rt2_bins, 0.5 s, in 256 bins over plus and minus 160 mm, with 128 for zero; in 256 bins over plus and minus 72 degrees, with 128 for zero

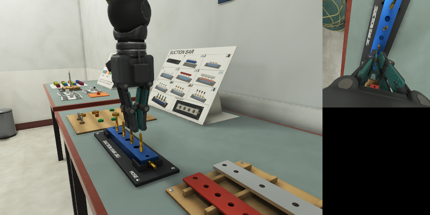R 646 -263 874, 0 0 -100, 100 -10 0, 8. Camera 422 -679 1019, 57 79 -24, 81 -59 -2

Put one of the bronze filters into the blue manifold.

0 129 129 123 128 128 128 255
